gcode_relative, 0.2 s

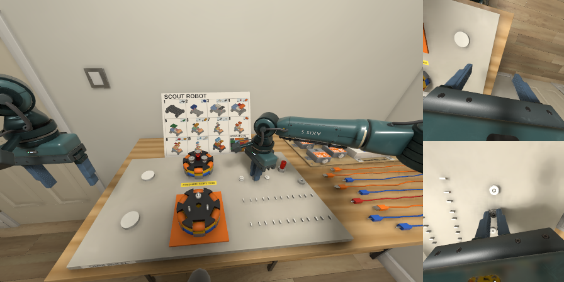R 485 -195 37, 0 0 -100, 96 27 0, 15. L 385 323 158, 0 0 -100, -1 100 0, 90. Base. Head -4 32. Camera 119 -6 426, 84 -6 -53, -7 -100 0

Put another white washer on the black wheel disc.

T1 G91 G1 X-0.5 Y0.5 Z7.7 A0.0 B0.0 C0.0 S8.5
